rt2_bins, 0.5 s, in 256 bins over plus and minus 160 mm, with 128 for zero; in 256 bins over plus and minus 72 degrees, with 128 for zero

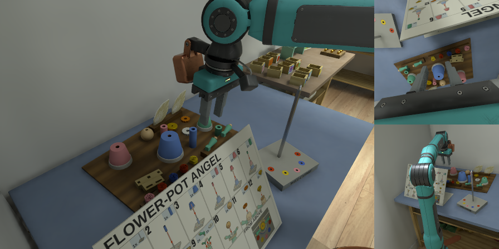R 616 236 272, 10 1 -99, -3 100 0, 41. Base. Camera 309 607 586, 59 -56 -58, -68 -73 1

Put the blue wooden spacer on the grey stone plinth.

0 192 86 73 129 100 135 160 128 128 128
